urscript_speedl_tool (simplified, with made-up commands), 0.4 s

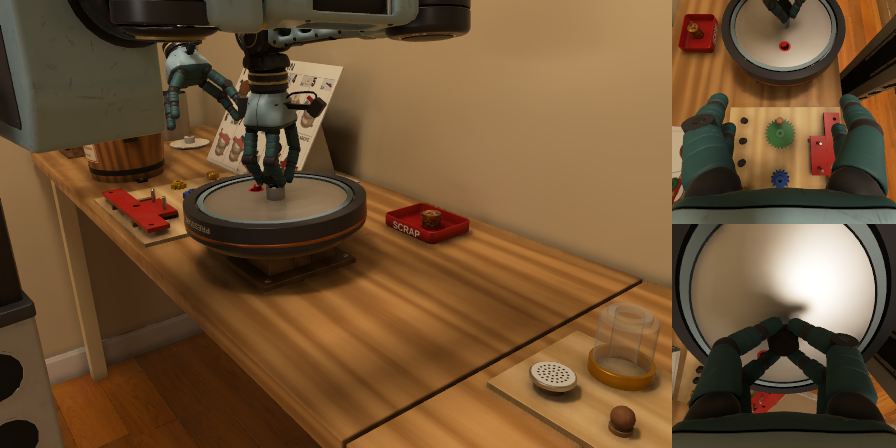R -104 262 897, 0 100 0, -37 0 -93, 5, tips 20 -9 128, 19 11 129, -19 11 129, -19 -11 129. L -245 195 1092, 39 74 -54, -81 0 -58, 112, tips 19 66 131, 19 -66 131, -19 -66 131, -19 66 131. Base. Camera 1202, -1 36 93, 100 2 0

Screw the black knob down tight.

right: speedl(in_tool([-0.001, -0.001, 0.000, 0.00, 0.00, 2.02]), a=5)
right: rq_move(255)
right: set_thumb([0.000, 0.000, 0.000])
right: set_index([0.000, 0.000, 0.000])
right: set_middle([0.000, 0.000, 0.000])
right: set_ring([0.000, 0.000, 0.000])
left: speedl(in_tool([0.000, 0.000, 0.000, 0.00, 0.00, 0.00]), a=5)
left: rq_move(0)
left: set_thumb([0.000, 0.000, 0.000])
left: set_index([0.000, 0.000, 0.000])
left: set_middle([0.000, 0.000, 0.000])
left: set_ring([0.000, 0.000, 0.000])
set_base([0.000, 0.000, 0.000])
